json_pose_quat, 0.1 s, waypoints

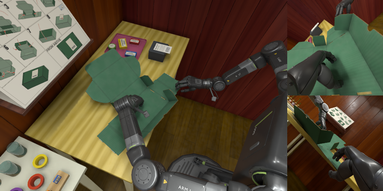R 443 -277 8, 63 26 -73, 59 45 67, 40, tips 15 19 124, 23 75 125, 6 74 125, -10 40 66, -21 39 60. L 567 8 17, 4 0 -100, -15 99 -1, 68, tips 15 -4 124, 23 -88 125, 6 -86 125, -10 -41 65, -21 -39 59. Base. Camera 276 413 852, 31 -50 -81, -82 -57 4
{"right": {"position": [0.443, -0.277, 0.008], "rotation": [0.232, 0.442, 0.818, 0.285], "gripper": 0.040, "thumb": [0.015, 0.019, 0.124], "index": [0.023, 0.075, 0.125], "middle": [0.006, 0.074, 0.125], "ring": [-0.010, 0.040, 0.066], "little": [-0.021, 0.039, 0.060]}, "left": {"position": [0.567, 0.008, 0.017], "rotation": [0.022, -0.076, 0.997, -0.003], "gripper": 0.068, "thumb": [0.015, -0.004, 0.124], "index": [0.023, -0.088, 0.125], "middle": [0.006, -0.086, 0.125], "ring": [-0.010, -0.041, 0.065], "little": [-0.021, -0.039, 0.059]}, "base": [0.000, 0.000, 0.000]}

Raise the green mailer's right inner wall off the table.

{"right": {"position": [0.465, -0.279, 0.010], "rotation": [0.230, 0.449, 0.814, 0.287], "gripper": 0.041, "index": [0.023, 0.075, 0.126], "middle": [0.006, 0.075, 0.125], "ring": [-0.009, 0.040, 0.066]}, "left": {"position": [0.565, 0.011, 0.002], "rotation": [0.019, -0.075, 0.997, -0.007], "gripper": 0.053, "thumb": [0.015, -0.008, 0.124], "index": [0.024, -0.086, 0.125], "little": [-0.021, -0.039, 0.058]}}
